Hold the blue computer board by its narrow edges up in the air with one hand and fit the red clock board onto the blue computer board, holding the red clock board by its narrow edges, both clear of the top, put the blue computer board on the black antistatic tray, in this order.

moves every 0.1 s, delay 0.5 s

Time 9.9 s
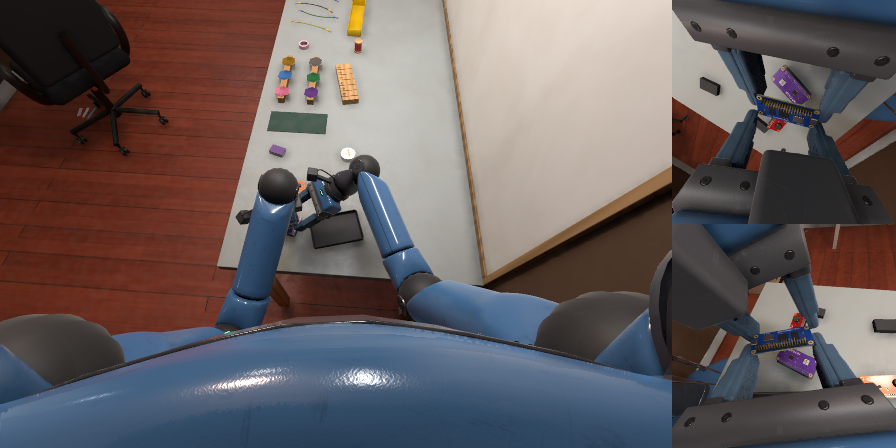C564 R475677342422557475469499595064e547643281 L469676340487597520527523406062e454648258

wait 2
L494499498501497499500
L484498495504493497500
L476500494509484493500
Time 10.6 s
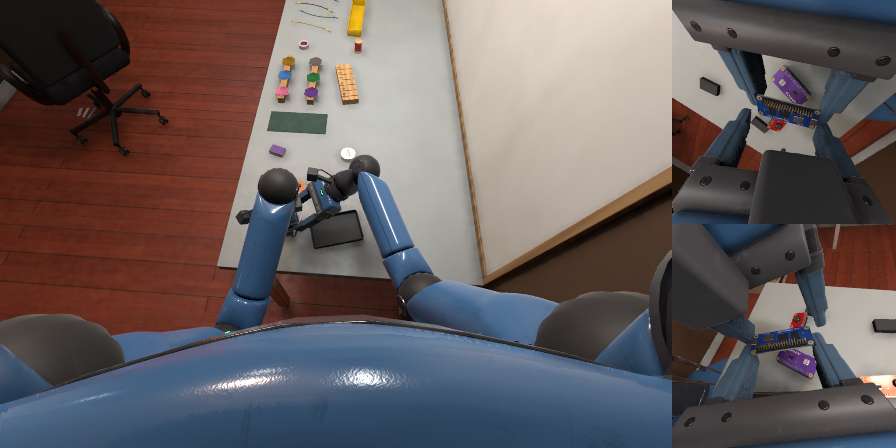C564 R475677342422557475469500595064e547643281 L469676340487597520527523406077e454648258

L480512498519465478500
L485518500517465476500
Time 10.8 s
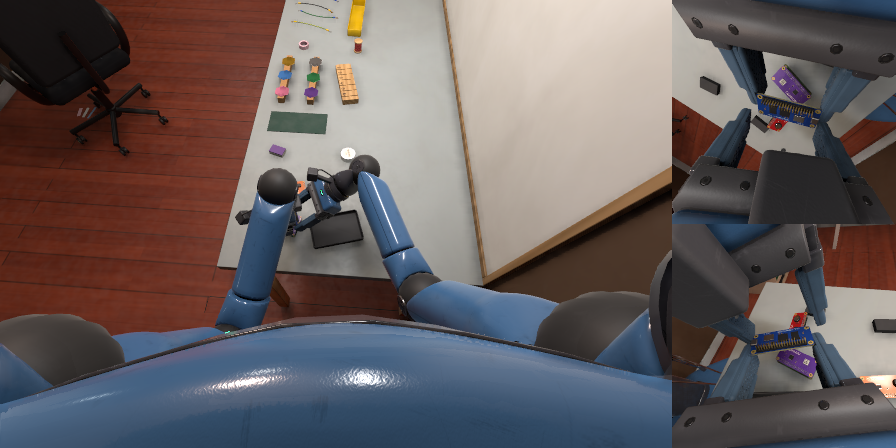C564 R475677342422557475469500595064e547643281 L468675340487597521528524407077e454649257

L491522502516467474500
L496522503514472475500
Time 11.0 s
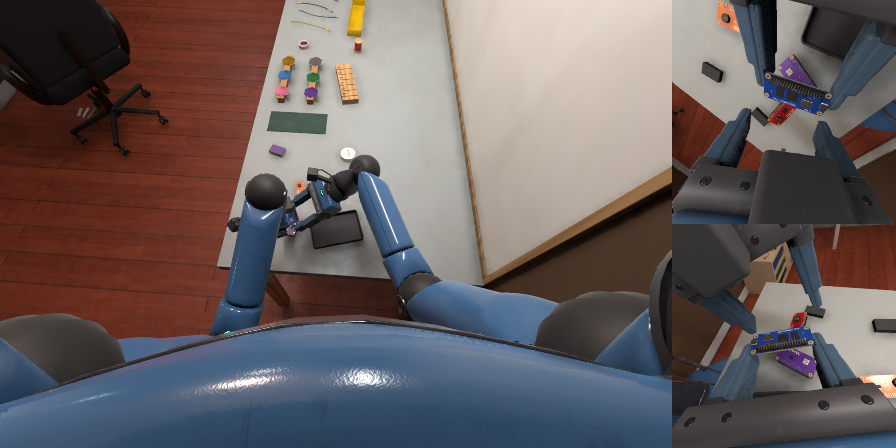C564 R475677342422557475469500595064e547643281 L462675339489596525540527412077e451649252

L499518502511478479500
L501511501507487486500
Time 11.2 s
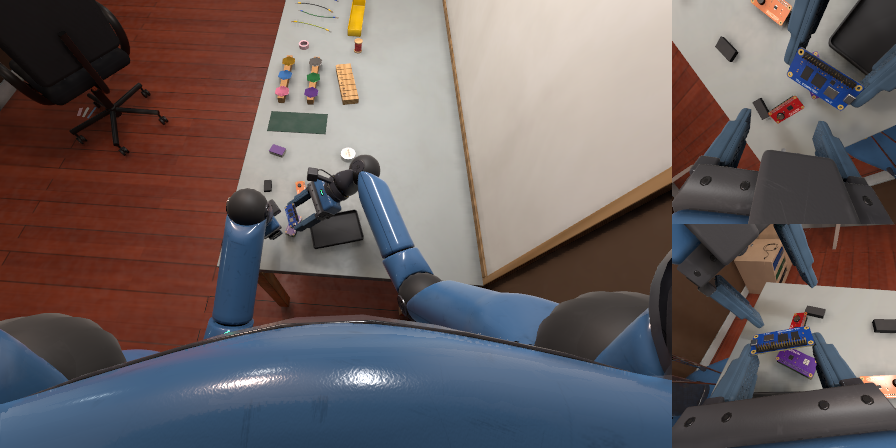C564 R475677342422557475469500595064e547643281 L457677338495593537565531430077e450649242

L501504500503495494500
hold
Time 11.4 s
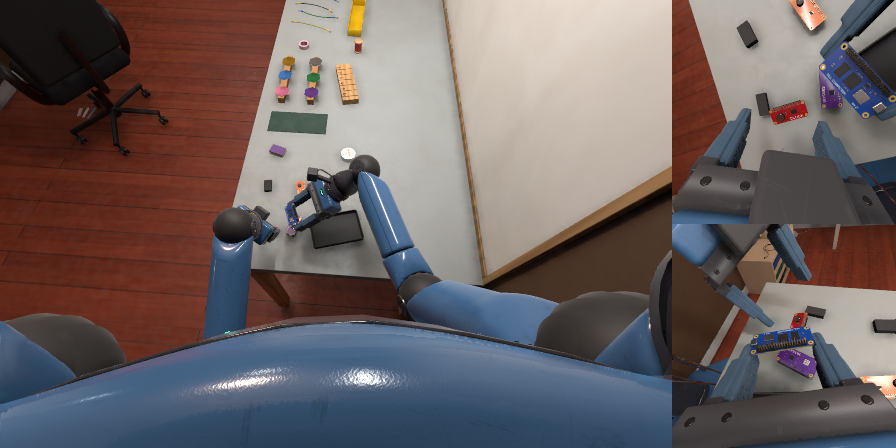C564 R475677342422557475469499595064e547643281 L454681338500588548585525455077e449648233

R500500500
hold
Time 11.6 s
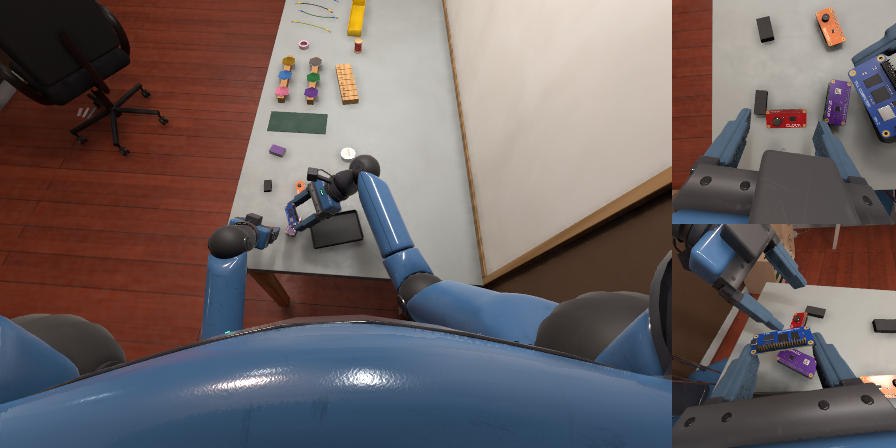C564 R475677342422557475469499595064e547643281 L453686339504582558597511477077e450647226

L501507501500500501497
L501519503
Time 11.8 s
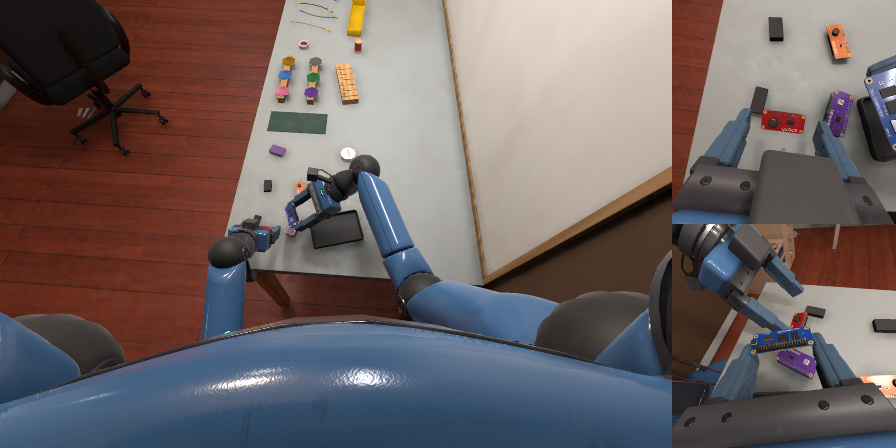C564 R475677342422557475469499595064e547643281 L453688339507578563599501488077e451646223

L502521505
L502514506
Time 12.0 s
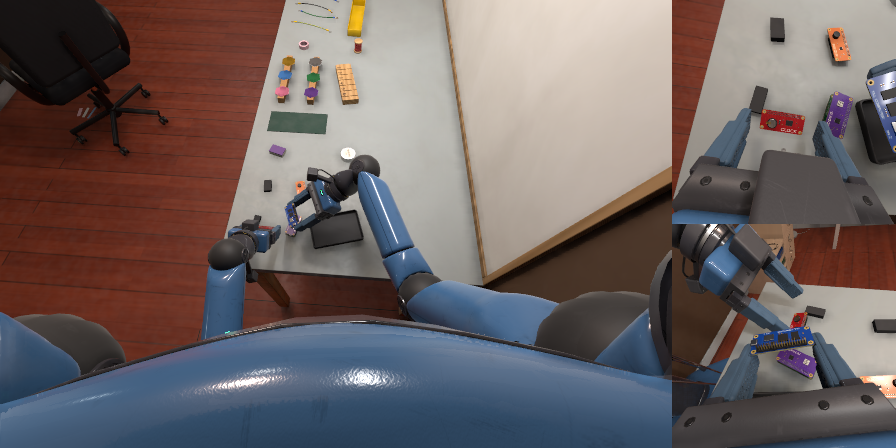C564 R475677342422557475469499595064e547643281 L453688339507577563599499489077e451646222

L501508505
L500505503
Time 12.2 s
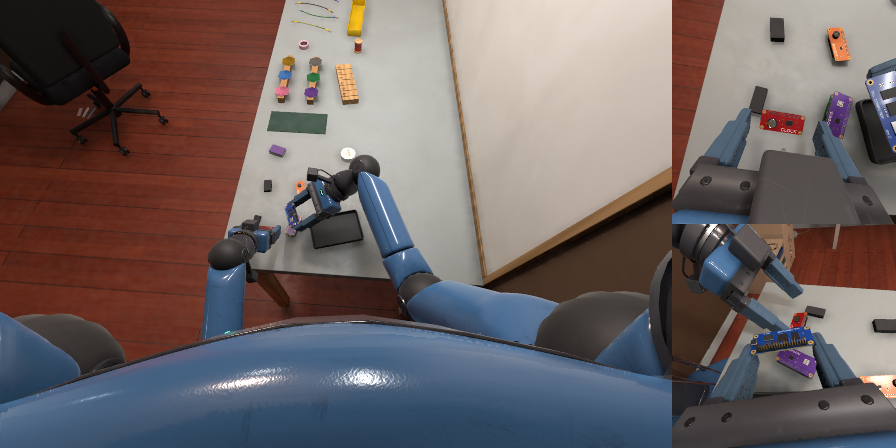C564 R475677342422557475469499595064e547643281 L453688339507577563599500489077e451646222

L500502502
L500500501500499500500
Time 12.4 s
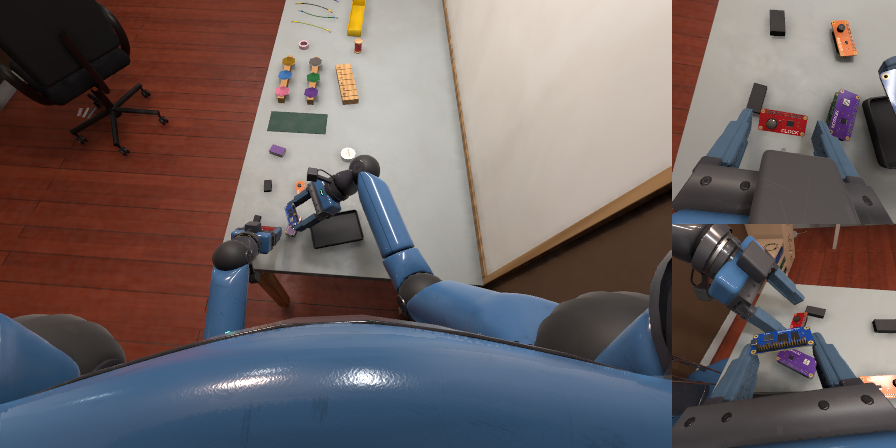C564 R475677342422557475469499595064e547643281 L453694340506577563599500490074e450646223

hold
hold
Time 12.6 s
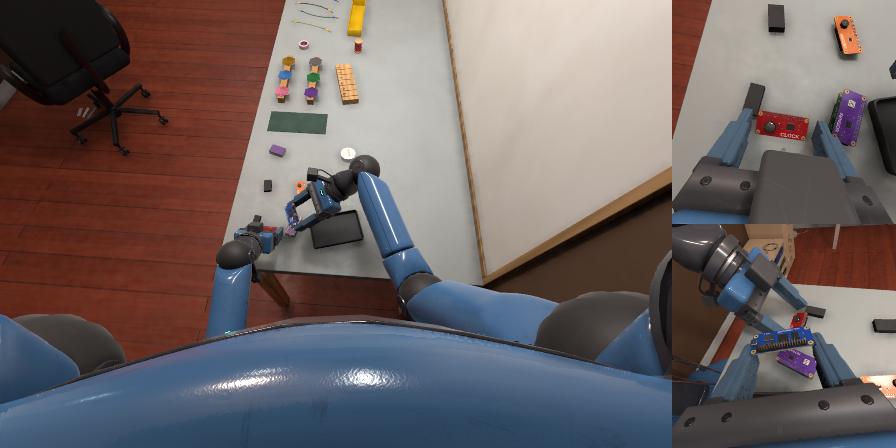C564 R475677342422557475469499595064e547643281 L453696341507577563599500489074e450647224

L499500501500500500476
hold
